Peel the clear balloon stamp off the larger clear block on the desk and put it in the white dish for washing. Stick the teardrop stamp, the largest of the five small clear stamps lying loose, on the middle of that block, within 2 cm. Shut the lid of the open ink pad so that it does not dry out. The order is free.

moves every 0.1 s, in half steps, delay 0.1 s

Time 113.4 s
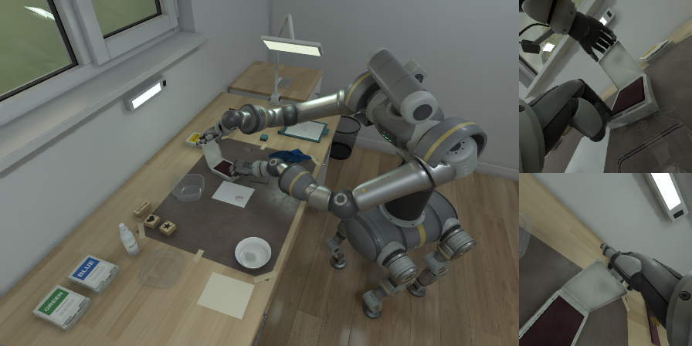C542 R455691509497599512415491552000t554581567i520568588m504571594r489566589l473557577e537673539 L478709486445582516579558479000t518463567i515460604m505464562r492467556l481468550e571677413

hold
hold
L500500500
hold
hold
L500498500
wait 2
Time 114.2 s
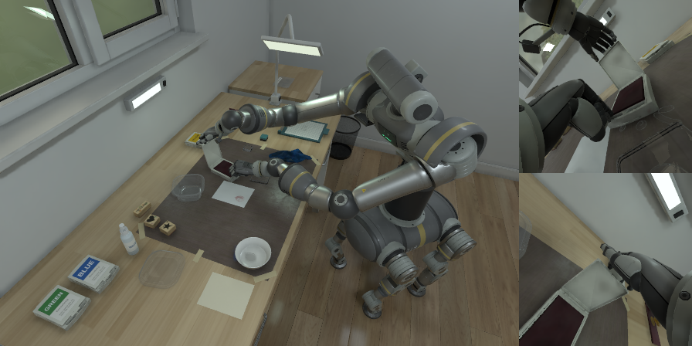C542 R455691509497599512415491552000t554581567i520568588m504571594r489566589l473557577e537673539 L478709485445582516579557479000t518463567i515460604m505464562r492467556l481468550e571677413

hold
L500502500
L500506500
L500510500
L500510500
L500506500
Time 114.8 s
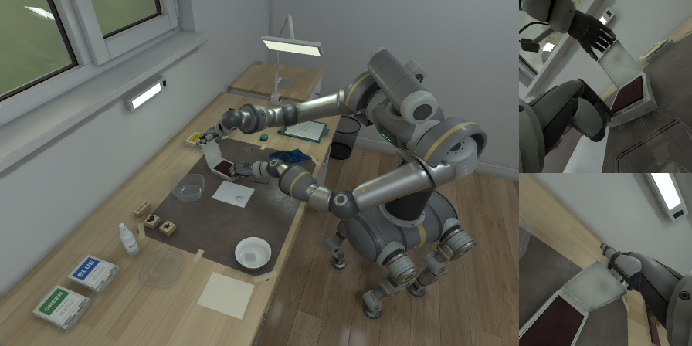C542 R455691509497599512415491552000t554581567i520568588m504571594r489566589l473557577e537673539 L478711485445582515579557479000t518463567i515460604m505464562r492467556l481468550e572678414

hold
hold
R511498490502502504500
R524496481504504507500 L500506500
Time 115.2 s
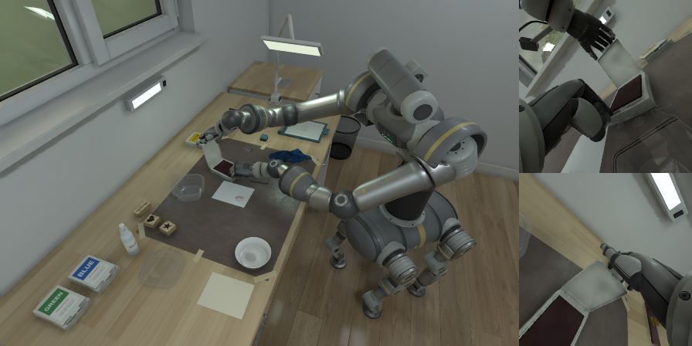C542 R456691508496599512416490553000t554581567i520568588m504571594r489566589l473557577e537673539 L478711485445582516579558479000t518463567i514460605m505464562r492467556l481468550e572678414

R533496476503502505500
R536496474
R540500473 L497506499
R542504472e504508500
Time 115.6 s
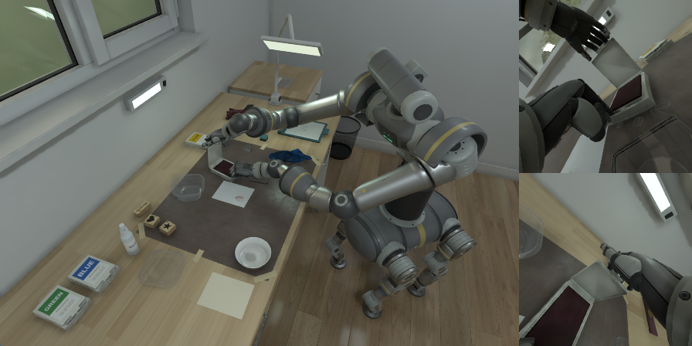C542 R464690502494599514416487553000t554581567i520568588m504571594r489566589l473557577e538676539 L478711485444582516579558479000t518463567i514459605m505464562r492467556l481468550e572679414

R540508473 L499508498
R534512478
R525512483
R517510489
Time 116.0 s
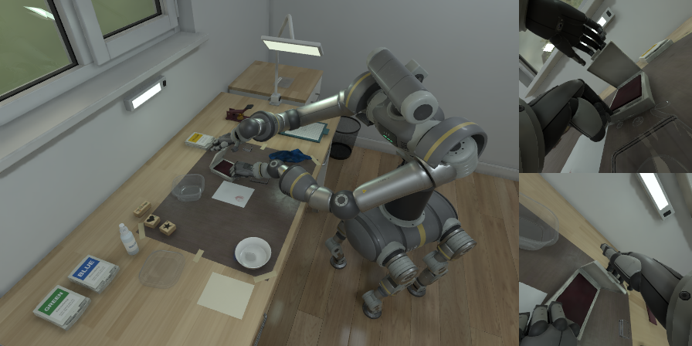C542 R471692497494599514416487553000t554581567i520568588m504571594r489566589l473557577e540678539 L478711485444582516579558479000t518463567i514459605m505464562r492467556l481468550e572679414

R508506494
hold
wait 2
Li500501499
L497506499
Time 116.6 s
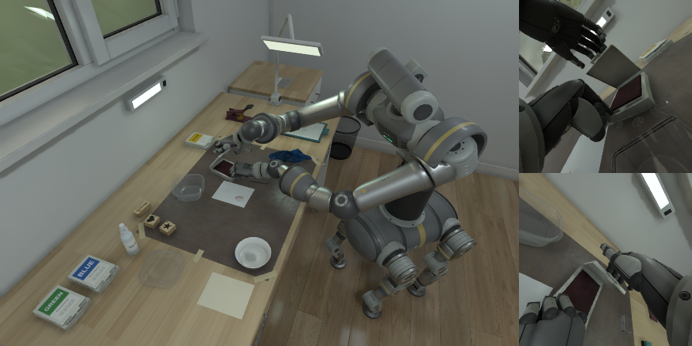C542 R473693496494599514416488553000t554581567i520568588m504571594r489566589l473557577e540679538 L478711485444582516579558479000t518463567i514459605m505464562r492467556l481468550e572679414

L497498499
L501488497i500501500
L511470490i500501500e492480472
L520458478i500499500e494474454
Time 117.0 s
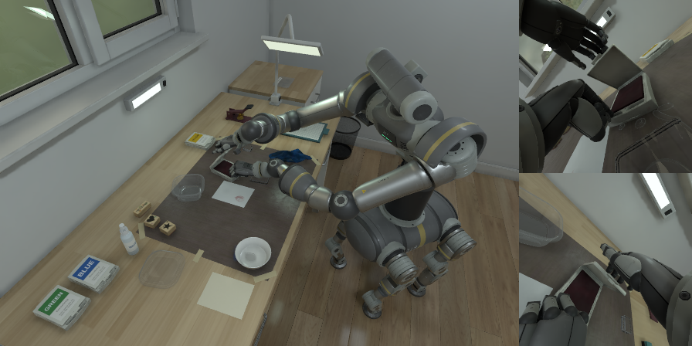C542 R472693496494599514416488553000t554581567i520568588m504571594r489566589l473557577e540679538 L479708484445582516579557479000t518463568i515461604m505464562r492467556l481468550e571677411

L541466456i500498501e509488430
L559482436e527504409
L566486423500498500500e538508404
L566484419500496500500e544504407
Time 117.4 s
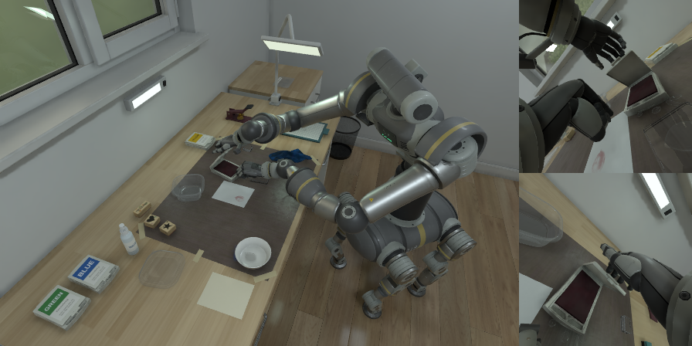C542 R472693496494599514416488553000t554581567i520568588m504571594r489566589l473557577e540679538 L490702471444582515579558479000t518463567i515459605m505464562r492467556l481468550e575676393

R504502498 L562482416499492498500e546500415
R508506494 L557482410499486498500e547496421
R513512491 L554484409499484498500e550494427
R517518489 L552482410499484498500e554492429
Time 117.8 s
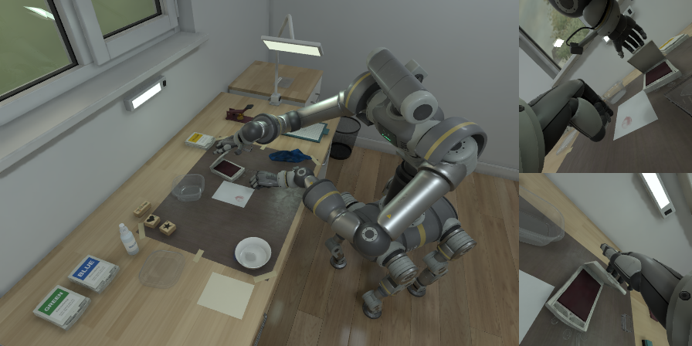C542 R474694495494599514416488553000t554581567i520568588m504571594r489566589l473557577e541680538 L502698451444582510581557486000t518463567i515459605m505464562r492467556l481468550e586675375

R522526486 L552482410501484497500e556490435
R523530484 L552482410501484497500e559486436
R521532484 L552482410499484498500e563482438
R522534486 L551482408499484498500e567478443
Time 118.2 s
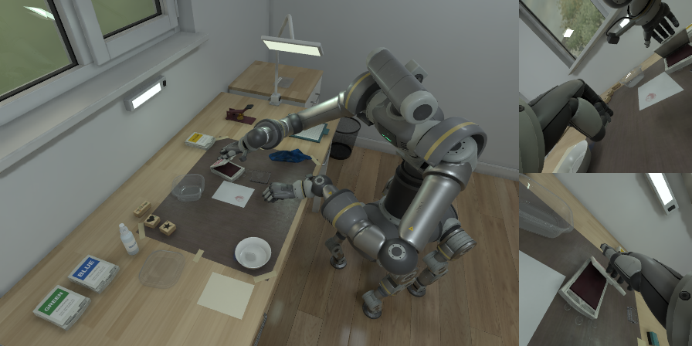C542 R479700492494599514416488553000t554581567i520568588m504571594r489566589l473557577e543683537 L513694431444583503583556496000t518463567i515459605m505464562r492467556l481468550e598672360

R519532488 L551482408498484496500e571476445
R517530489 L554482409498484496500e574472448
R513526491 L552484410499484498500e577470453
R512520492 L551486406500482500500e580470459
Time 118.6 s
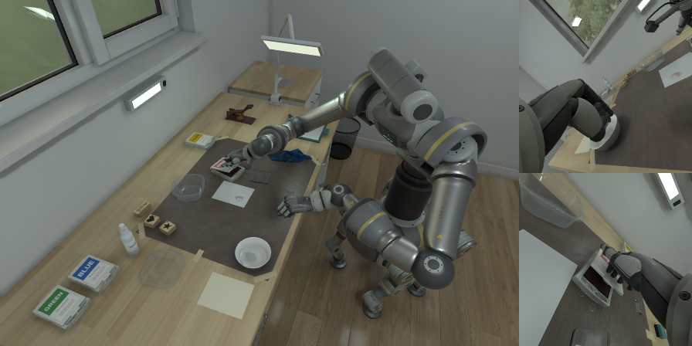C542 R482707489494599514416488553000t554581567i520568588m504571594r489566589l473557577e545686537 L524690410446584496584554506000t518463567i515459605m505464562r492467556l481468550e615666348

R509514495 L551492406500480500500e583470464
R505510497 L548496405500480500500e582468471
L548494405500480500500
L548496405500480500500
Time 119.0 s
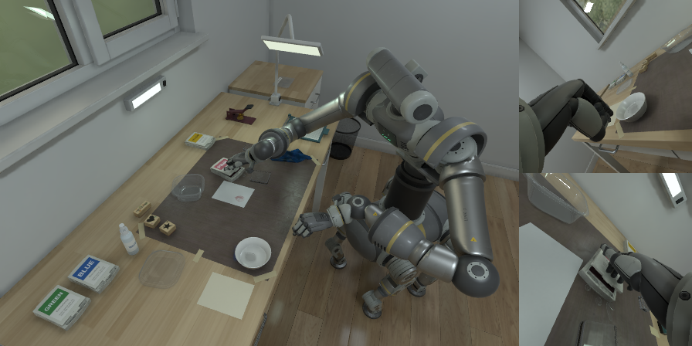C542 R484709488494599514416488553000t554581567i520568588m504571594r489566589l473557577e546687536 L535688388447584488582555518000t518463567i515459605m505464562r492467556l481468550e633659341

L548496405499478498500
R500500500 L548496405499478498500
L548496405500480500500
L547496408500480500500
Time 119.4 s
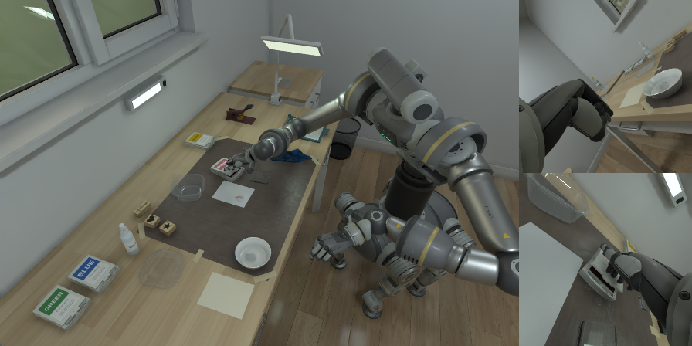C542 R484709488494599514416488553000t554581567i520568588m504571594r489566589l473557577e546687536 L545687367450584479578554531000t518463567i515459605m505464562r492467556l481468550e650651338

L540496421500482500500
L530498437500486500500
L517500464500492500500
L505500488
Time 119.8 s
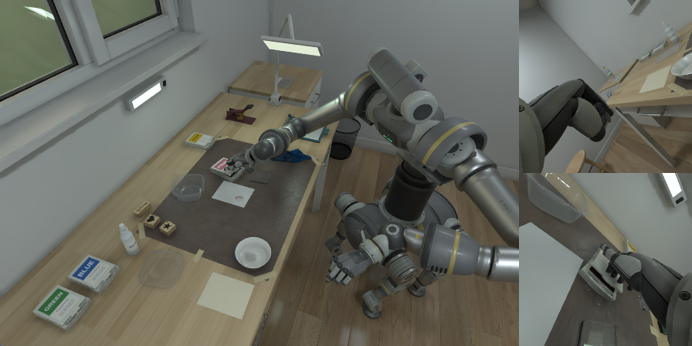C542 R484709488494599514416488553000t554581567i520568588m504571594r489566589l473557577e546687536 L552687353452584475574554539000t518463567i515459605m505464562r492467556l481468550e660645339

hold
L500500500
hold
R500504500
R500510500
R500512500
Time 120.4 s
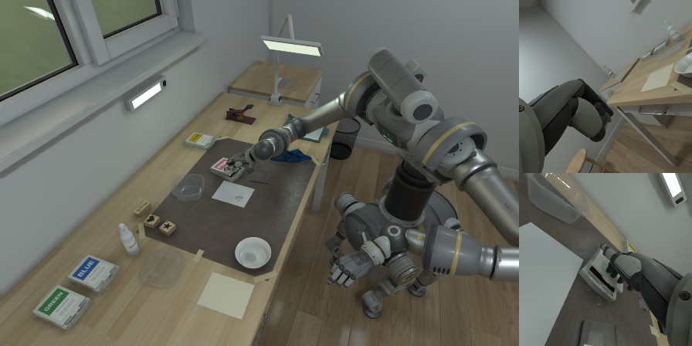C542 R484710488494599514416488553000t554581567i520568588m504571594r489566589l473557577e546688536 L552687353452584474574554539000t518463567i515459605m505464562r492467556l481468550e660644339

R500510500
R500510500
R502510499
R502512499
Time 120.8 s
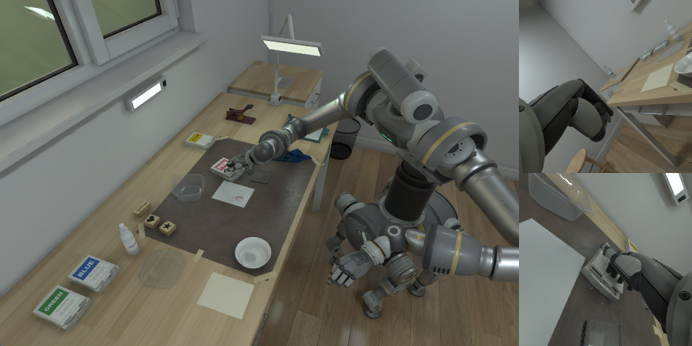C542 R483711488494599514416487553000t554581567i520568588m504571593r489566589l473557577e547688536 L552687353452584474574554539000t518463567i515459605m505464562r492467556l481468550e660644339

R500516500
R500514500
R502518499
R502520499m501499502
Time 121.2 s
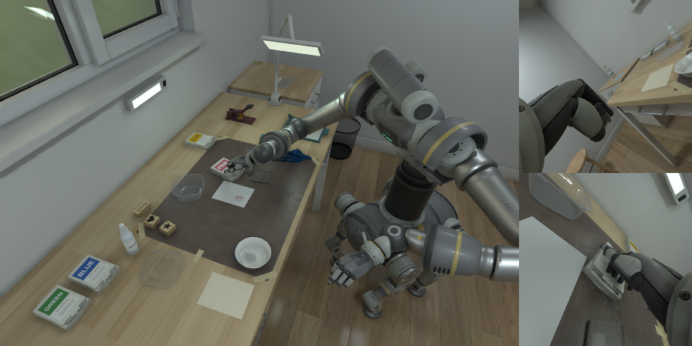C542 R483713488493599514417487553000t554581567i520568588m504571591r489566589l473557577e547689536 L552687353452584474574554539000t518463567i515459605m505464562r492467556l481468550e660644339

R502522499500500496500m501499503
R501522497m501499504
R499502498499500498500 L497502499
Rm501499505
